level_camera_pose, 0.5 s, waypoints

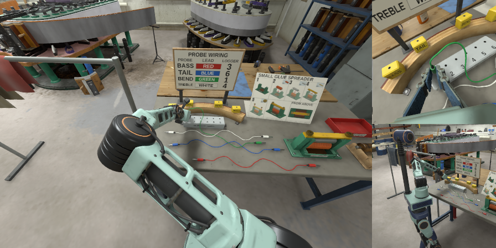R 9 626 639, 26 71 65, 93 0 -37, 14. Base. Camera 710, 0 74 67, 100 0 0
R502657410526571565593500463014 B500500500

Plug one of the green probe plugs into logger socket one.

R502660409526573564593499463000 B500501500
